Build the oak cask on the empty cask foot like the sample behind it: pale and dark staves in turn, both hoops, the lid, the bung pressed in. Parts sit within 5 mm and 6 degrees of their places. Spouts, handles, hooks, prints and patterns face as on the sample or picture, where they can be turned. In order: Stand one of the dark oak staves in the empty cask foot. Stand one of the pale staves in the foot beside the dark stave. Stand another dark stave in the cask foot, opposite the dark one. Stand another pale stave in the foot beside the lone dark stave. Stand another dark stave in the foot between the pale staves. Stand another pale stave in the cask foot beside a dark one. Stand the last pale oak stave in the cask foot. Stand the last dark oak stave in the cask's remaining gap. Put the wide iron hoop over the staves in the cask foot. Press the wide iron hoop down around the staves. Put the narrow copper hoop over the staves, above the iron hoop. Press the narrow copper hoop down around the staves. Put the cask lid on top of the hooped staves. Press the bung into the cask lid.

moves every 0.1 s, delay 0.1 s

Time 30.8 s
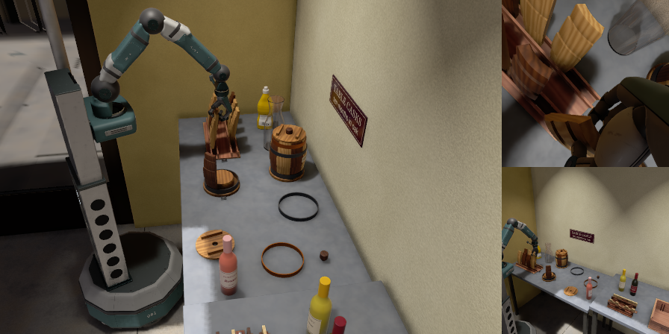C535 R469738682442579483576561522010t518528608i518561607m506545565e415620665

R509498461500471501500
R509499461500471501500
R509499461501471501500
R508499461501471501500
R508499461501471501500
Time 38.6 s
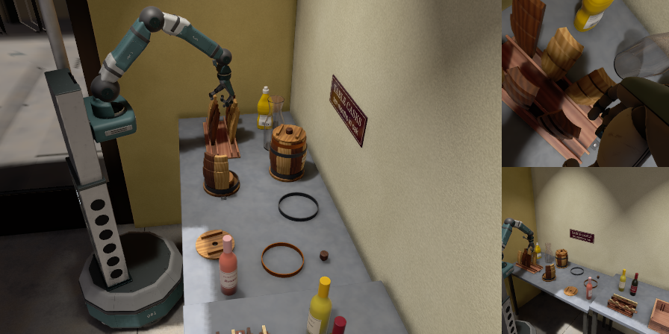C535 R471729708441580489578560515037t515511613i515582613m506543574e412621675

hold
hold
R500509499
R500520499
R499529499
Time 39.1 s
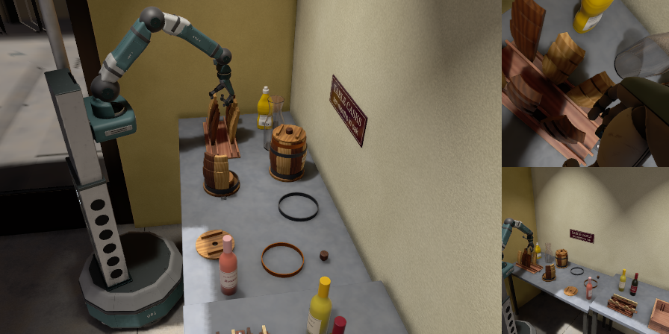C535 R471730709441580490579560513037t515511613i515582613m506543574e413622676

R499532500
R498530500
R497526500t501506494i501494494
R497522499t502513494i502488495
R496519499i501489496
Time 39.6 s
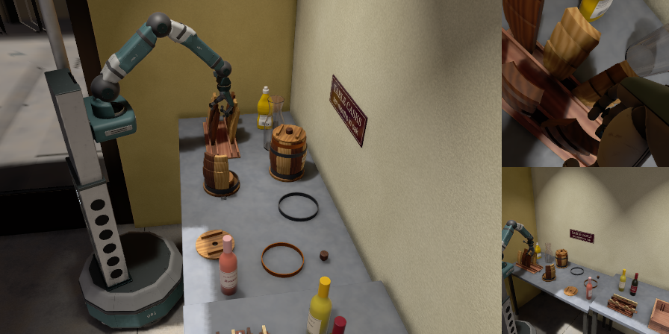C535 R470745709440580490578561513034t515512612i515581612m506543574e418628679

R495512499t501510498i501491499
R494504499t501508499i502488499
R494500499t500501500i501496500
R493500499500501500500t499497499i500500499m500500499
R493501499t499497499i499502499m500500497
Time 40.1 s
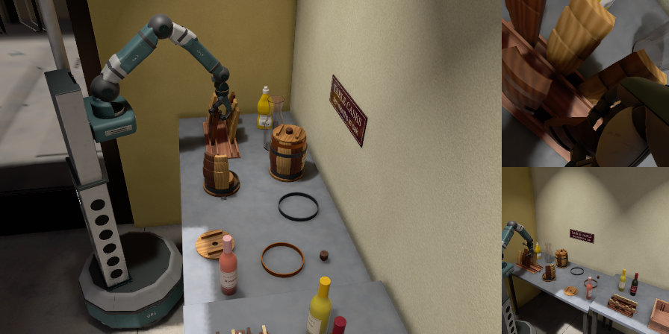C535 R467750709441580490579560514014t517524607i518564608m506544574e419629679

R494500499t500500499i500498499m500500497
Rt501505499i501495499m500500497
R498500500t501506499i501495499m500500497
R499500500t500499500i500496501m500500504
Rt500501500i500501501m500500504
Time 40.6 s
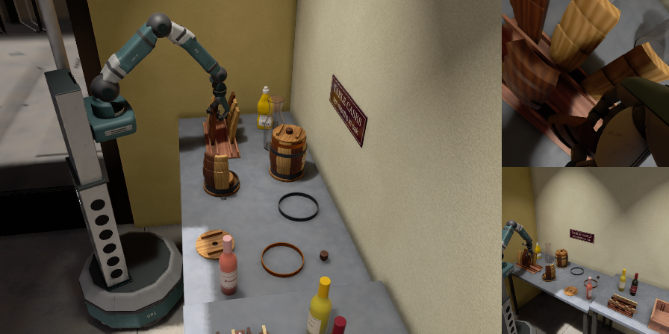C535 R465750708440580490579560513013t517525606i518562606m506544570e418628679

Rt500503500i500500499m500500501
Rt500506499i500498498m500500497
hold
Rm500500497
R500501500t500500499i500500501m500500497
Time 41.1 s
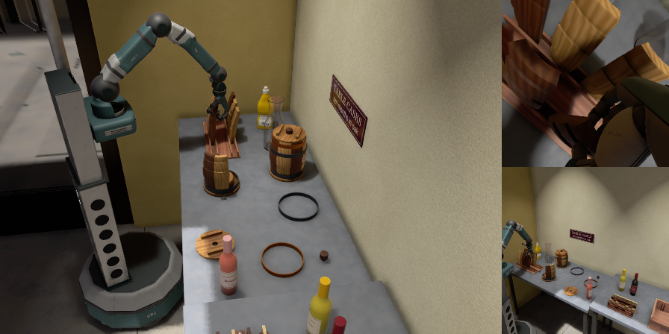C535 R465750708440580490579560513011t517527607i518561606m506545571e418628679

R500497500m500500497
R500490500m500500497
R500482500t501504498i501496499m500499498
R500476499m500499498
R500477496500504500500t500505498i500495498m500500498
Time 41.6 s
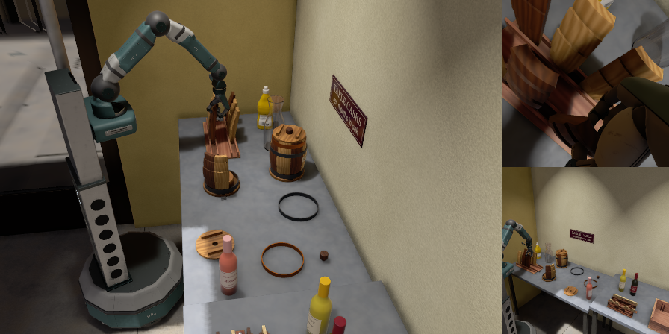C535 R465746709441580490579560513011t517527606i518561607m506545567e416626678

R501480491500509501500t500505498i501494498m500500497
R502488483499516501500m500500497
R504495475499523501500i501494497
R505499471499527501500t499504497m500500498
R506500469499528501500
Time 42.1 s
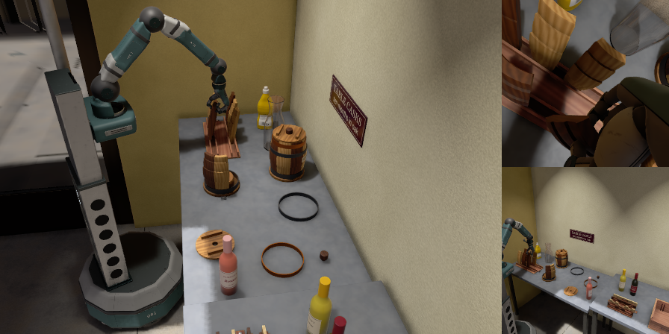C535 R466738702439579503579561495010t518528608i518561607m506545564e413620673

R507500468499528501500
R509499468499528501500
R509499467499528500500
R509499466499528500500
R509499466499527501500
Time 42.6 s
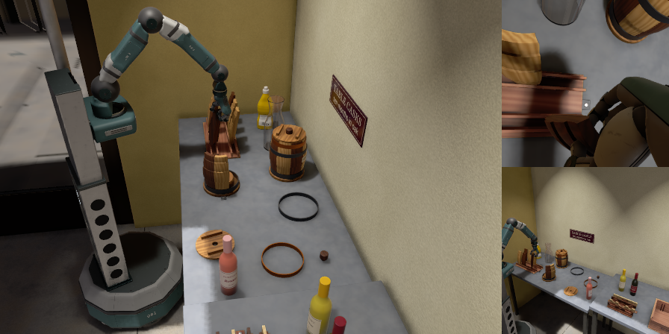C535 R470738687447579532565562456010t518528608i518560607m506546563e413619664

R509499466499527501500
R509499466499527501500
R508498466499528501500
R508498465499528500500
R508498465499528500500
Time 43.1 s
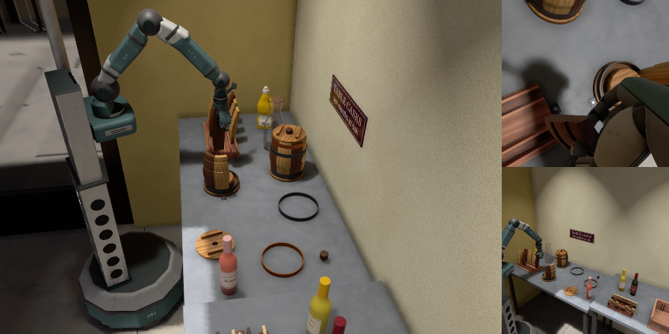C535 R476737669468579553534562429010t518528608i518560607m506546563e414618656

R508499465499527501500
R508499464499527501500
R508500463499527501500
R508500463499528501500
R509500463499528501500
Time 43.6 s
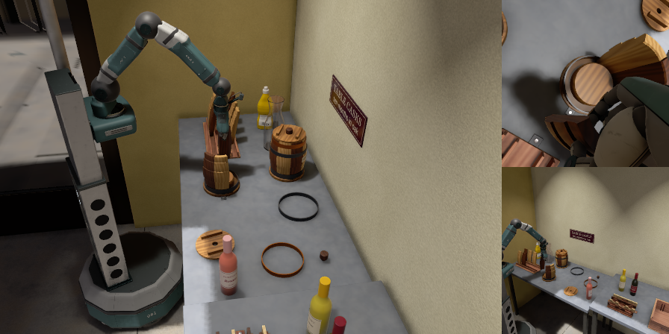C535 R481737650497580561495560420010t518528608i518560607m506546563e415619647

R509499464499527501500
R507499470499522500500
R506500477499517500500
R503500488499510500500
hold
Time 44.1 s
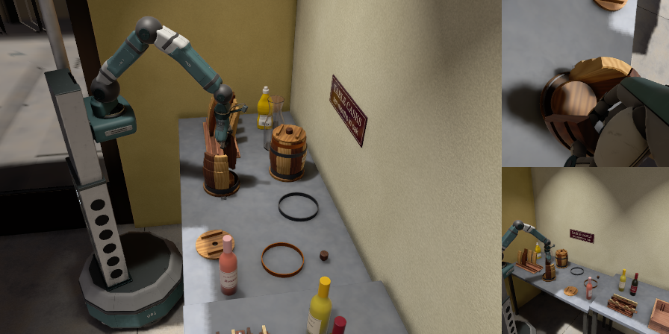C535 R486737633521581555461559429010t518528608i518560607m506546563e416621640

R500499500t498504496i501495498
hold
hold
R499502500500500501500
R498505499500501501500
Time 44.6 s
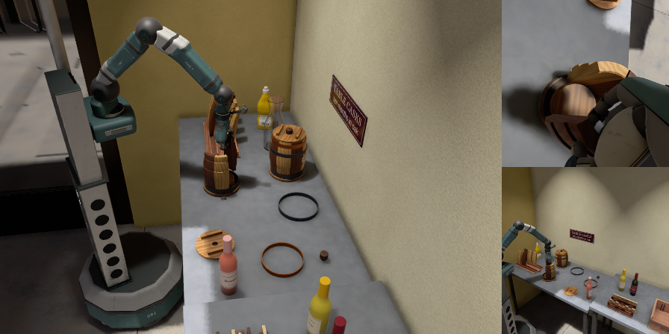C535 R487737632523581554459559430010t517528608i518560607m506546563e416621640

R497509499
R498512499
R499513499
R500512500
R501509503500501500500
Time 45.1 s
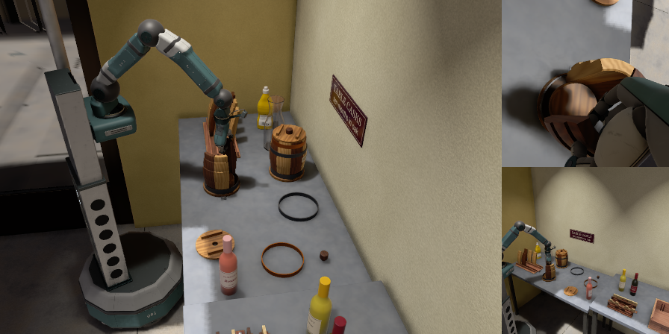C535 R486742632523581554457558431010t518528608i518560607m506546563e418623639

R502506506499503499500
R503506510499505498500
R503509513499506498500
R502510512499506498500i501496500
R502508509499505497500
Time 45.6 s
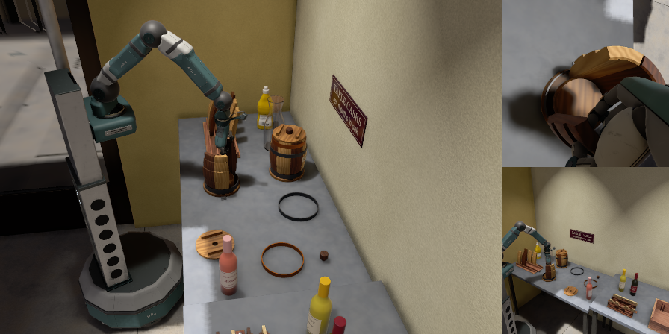C535 R487746635528581552454559433009t517528608i518560606m506546563e420624641

R501503505
hold
hold
hold
R500496499500501500500
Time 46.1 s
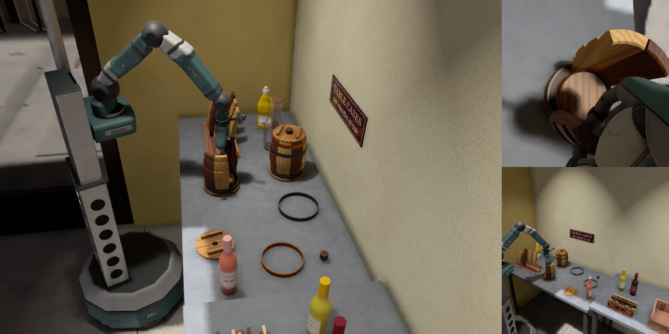C535 R488748637532581550453559435010t516528608i519560606m506545563e421625642

R501492499500502500500
R501491499
R501493500500502499500
R501499500
R501505500500502500500t500505495i500496501
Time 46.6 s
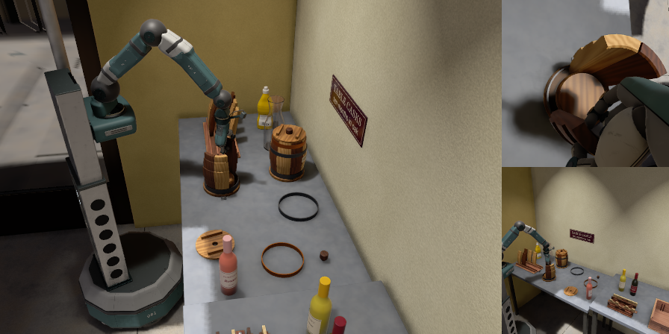C535 R488745637533581549451559436010t516528608i519560606m506545563e419623642

R501508499500502500500
R501508499
R501505500500501499500
hold
R500500500
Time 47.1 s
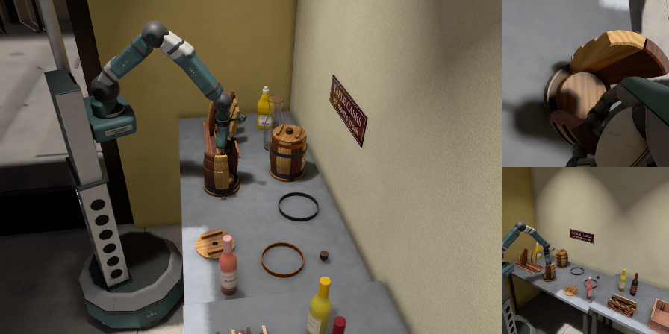C535 R489748637534581548449559437010t517528608i519560606m506545563e421625642

hold
Rt500504496i500497501
Rt500502499i500499501
Rt500499500i500501500
Rt500496501i500503500
R500500500t499494500i499505500
Rt498490499i498513501m500499505
Rt500493499i498511501m500498507
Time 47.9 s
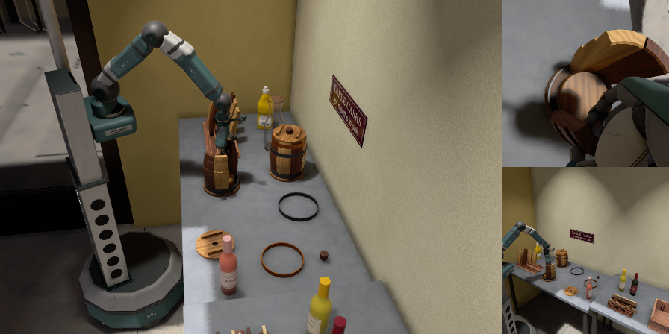C535 R489748637535581548450559437017t516523609i518564606m506545563e421625642

Rt501497498i499507501m500498507
Rt501501498m500500506
Rm500500504
Rm500500503
Ri499501501
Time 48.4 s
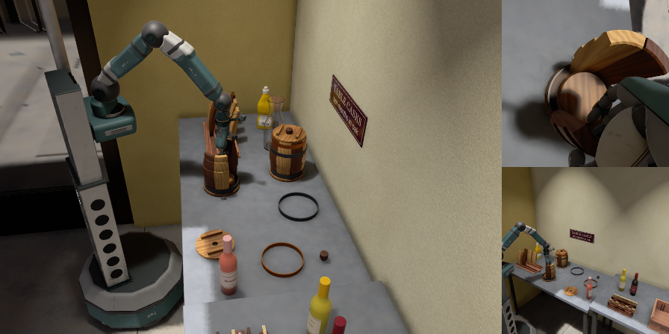C535 R489748637535581548450559437025t516519607i517574607m506543573e421625642

R500498500
R499492499
R499486499
R499479499
R499475499
R499471499
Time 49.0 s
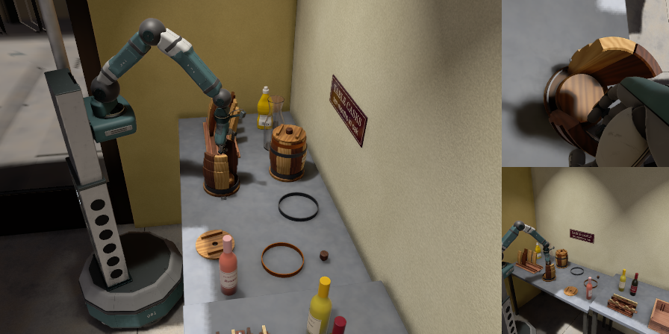C535 R488742636535581548450559437025t516519607i516575608m506543574e418622642

R500470501t499495503i499506503
R499475508500493500500t499492506i499508505
R497482515500485500500
R495490522500477500500
R495495525500473500500
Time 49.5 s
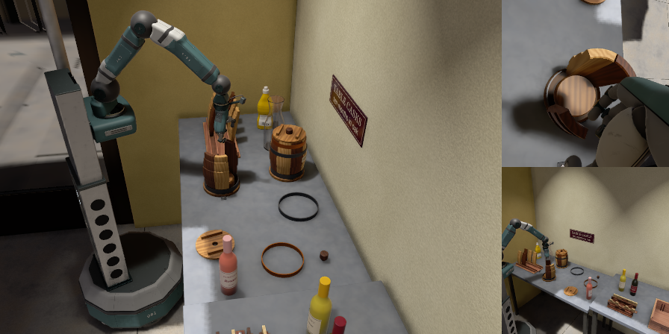C535 R487729639530580551456559433035t515512612i515582613m506543574e411616644

R496499526500471500500
R498500526500471500500
R500500526500471500500
R501500526500471500500
R503500526500471499500
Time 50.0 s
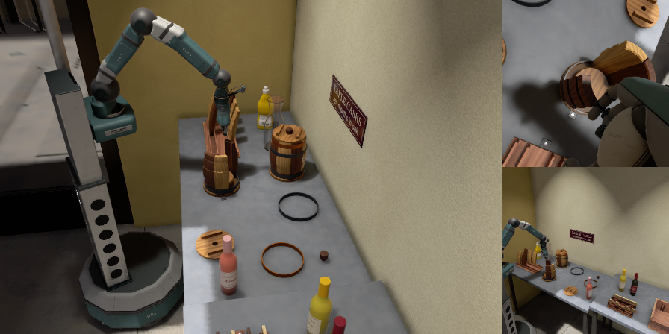C535 R484728653501580560495560420037t515511613i515582613m506543574e411615649

R504500527500471499500
R506500529500471500500
R507500532500471500500
R509500535500471500500
R509499536500471499500
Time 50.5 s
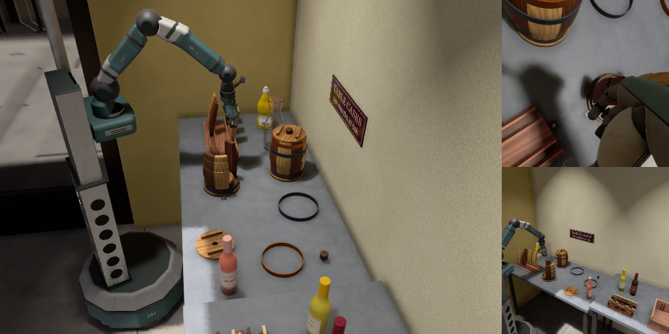C535 R485728668471579553537561429037t515511613i515582613m506543574e414618655

R509500537500472499500
R510500538500472499500
R510500539500471500500
R510501539500471500500
R509501538500472500500
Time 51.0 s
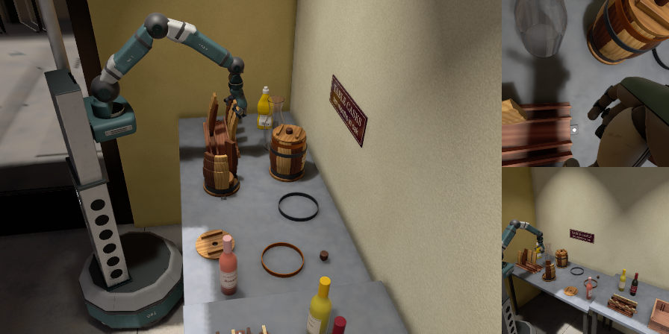C535 R489728687448579531568561458037t515511613i515582613m506543574e420624664

R508501538500472499500
R508502538500471499500
R507502537500472499500
R506502533500475500500
R505501527500480500500
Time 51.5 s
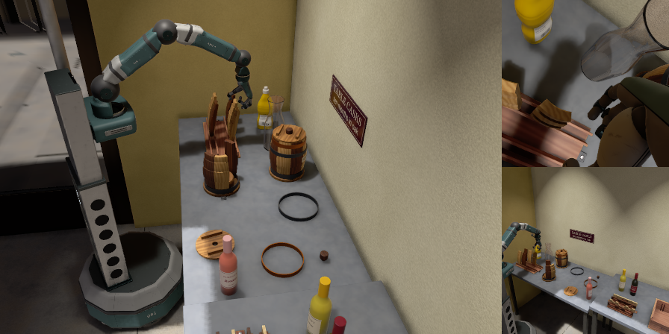C535 R493729706440580501580560498037t515511613i515582613m506543574e425634675

R503500515500488500500
R501500505
hold
hold
R501510500
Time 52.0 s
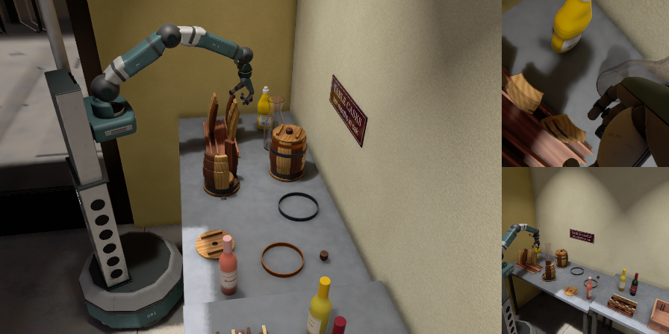C535 R495729713440580490578561514037t515511613i515582613m506543574e427639679

R501520500
R500529500
R499531500
R498530499
R497526499t501506494i501494494
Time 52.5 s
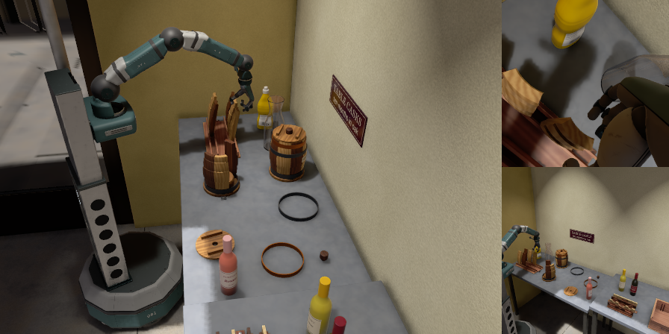C535 R495739713440579490578561513037t515511613i515582613m506543574e429643680

R496523499t502513494i502488495
R496519500i501489496
R495511500t501510498i501490499
R494504499t500508499i501488500
R493500499t499496499i500500499
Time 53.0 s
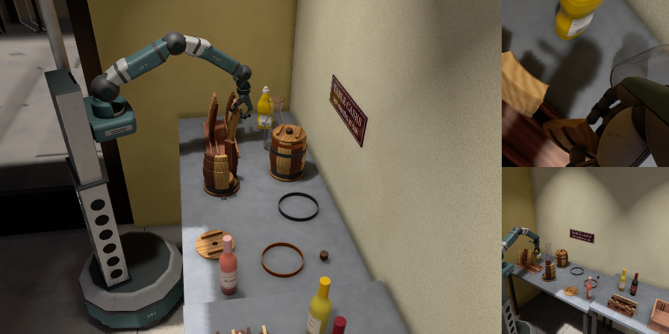C535 R493750713440579490578561513018t517523607i517570608m506543574e431647681

R493500499t499498499i500501498m500500498
R494501499m500500497
R495500499t500504499i500497499m500500497
R496499499i501496500m500500497
R497499500t501501501i500497502m500500503
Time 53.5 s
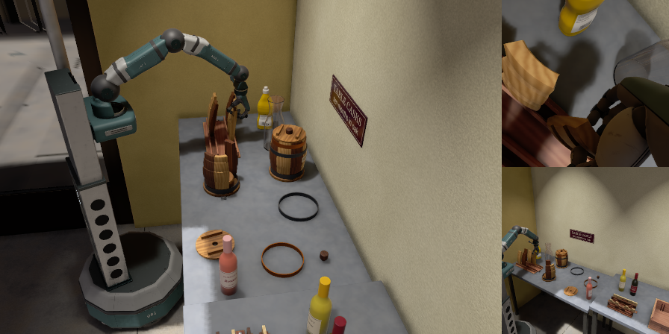C535 R490750712440580490578561513017t516523606i517567606m506544571e430644681

R499500500t500498501i500497502
Ri500496501
Rt500502500i500499500
Rt501505499i501498499m500500499
Rt501506500i500498500m500500501
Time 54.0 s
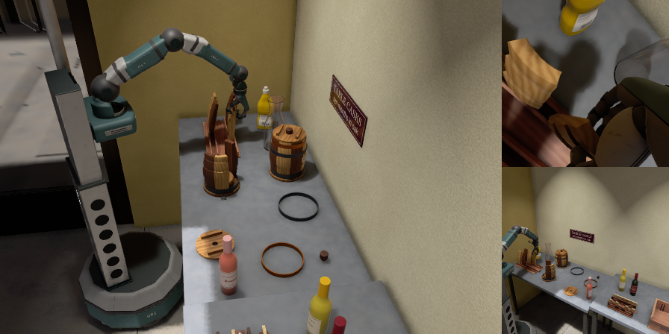C535 R489750712440580490578561513014t516523607i518562608m506543574e429643681

Rt500501500i500499500m499500500
R500499500t500502499i500497499m500500499
R500495500m500500497
R500488500t501504498i501495498m500500497
R499480500t500504498i501494498m500500497
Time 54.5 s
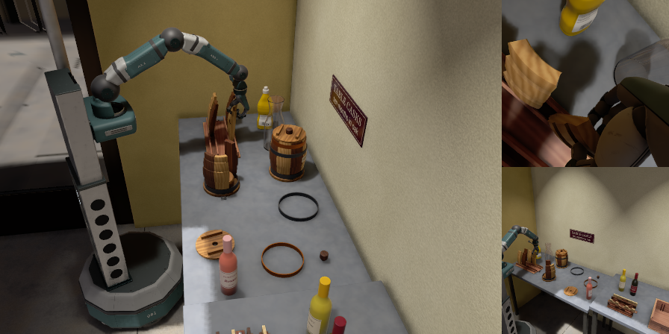C535 R489749712440580490578561513011t517526607i518561608m506544573e429643681

R500475498500501500500t500505498m500500497
R502476494500505500500i501493497m500500497
R504479487499511501500m500500497
R506485477499519502500m500500497
R508489469499525502500
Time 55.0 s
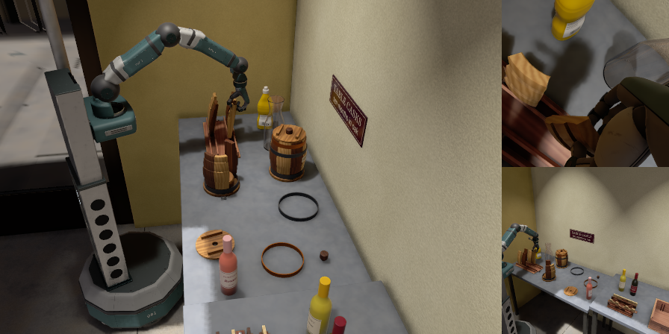C535 R489739710440579494579561507009t518528608i518560608m506545569e426637678

R508493465499528502500t499504496m500500497
R507493465499529501500
R507494466499529501500
R506494466499529501500i501495498m500500497
R506495466499529501500
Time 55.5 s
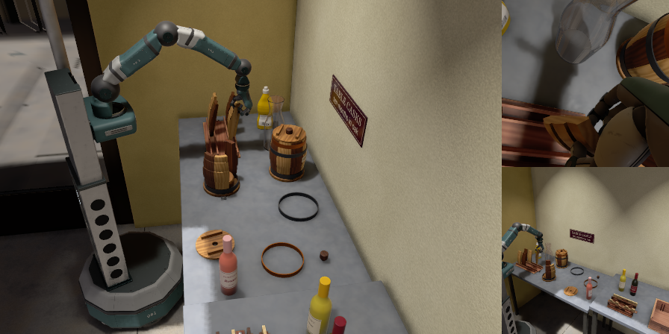C535 R494734694442578523571562468009t518528608i518559607m506546566e426633668

R506495466499529502500
R506495466499529502500
R506494467499529501500
R505494467498529501500
R505494467498528501500
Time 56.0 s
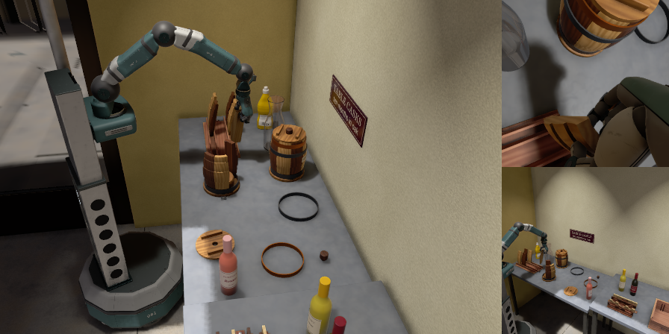C535 R498732677460578548543562435010t518528608i518559607m506546564e426630659

R505494467498529501500
R505494468498529501500
R505494468498529502500
R505494468498528502500
R505494469498528501500
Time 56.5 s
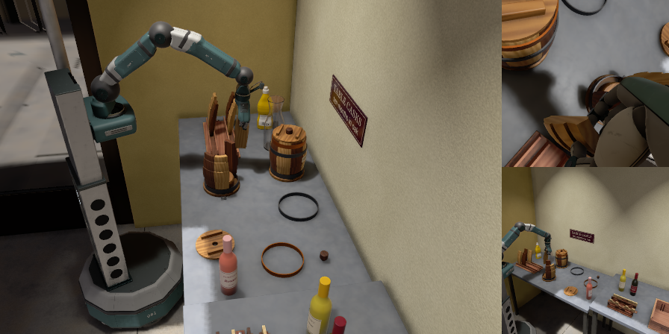C535 R502728660488579560502561421010t518528608i518559607m506546564e425629651

R505494470498529501500
R503496471498529502500
R502498472498529502500
R501499474497529501500
R499500476497529501500
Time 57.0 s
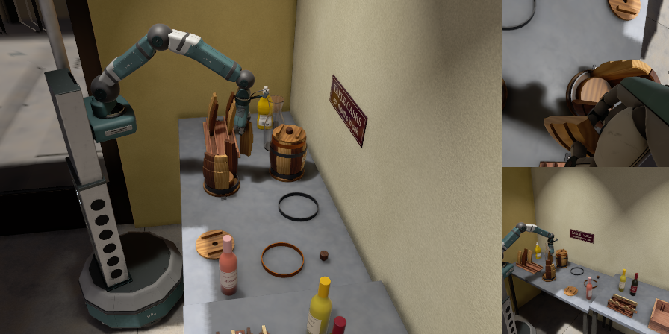C535 R505726643517582555460557428010t518528608i518559607m506546564e425629645

R497502477497529502500
R496504479497529502500
R495507481497528502500
R491509483497528502500
R487512485496529502500
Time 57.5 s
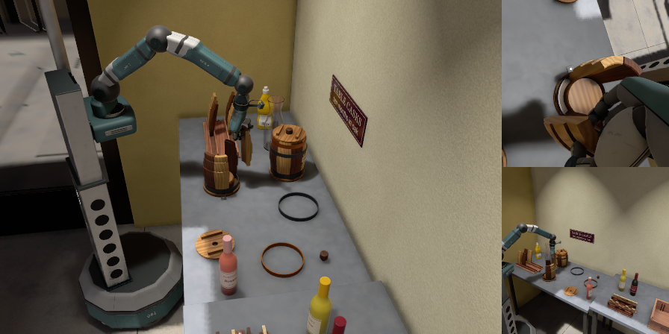C535 R505728631539585536427552456010t518528608i518559607m506546564e425629641

R485514487496528502500t499505495i501496499m500499499
R484515489497525502500
R485513492497521501500
R491508496498512501500
hold
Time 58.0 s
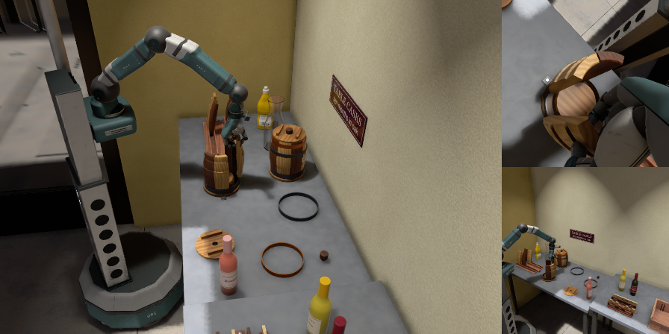C535 R498736623547587510413548492010t518528608i519560607m506546563e424629639

hold
R500499500500500500500
R498500501500499500500
R493502505501492500500
R490505509502487501500
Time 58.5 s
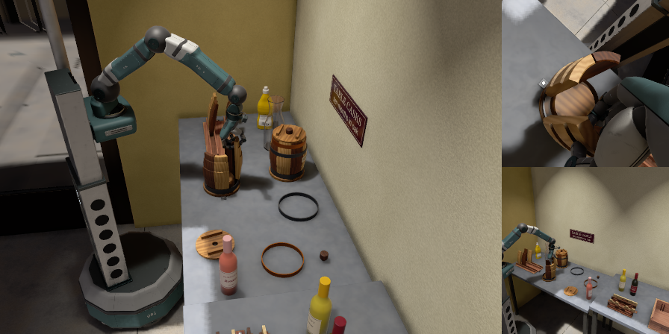C535 R496736623547588508412548494010t518528608i519560607m506546563e424629639

R492509507502490501500
R496513502
R499513500
R500511500
R501508501500501500500
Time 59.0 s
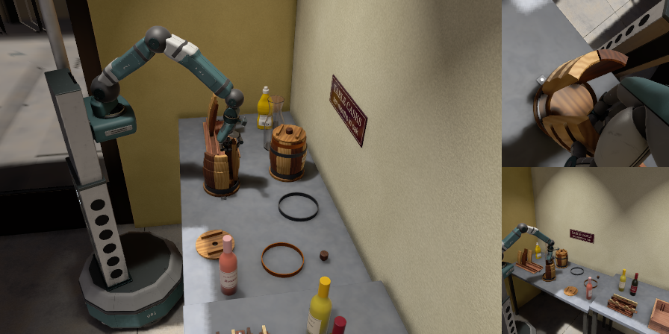C535 R493742625545588516413547484010t518528608i519560607m506546563e424629639

R502507501
R502508502499501498500
R501508502499501497500
R501507502499502497500
R500506501
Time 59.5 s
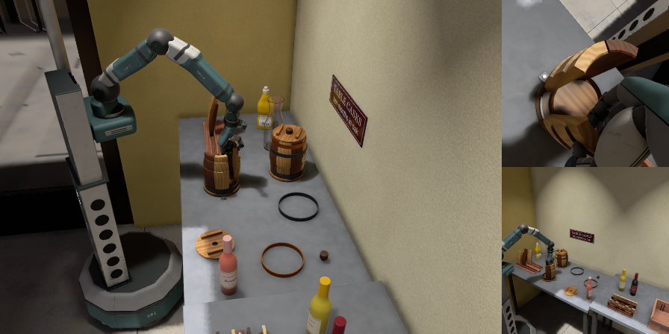C535 R494746626547587515414549485010t517528608i519560607m506546563e426631639

R501504500
R500501499500500499500
R500500500
R500500500
hold
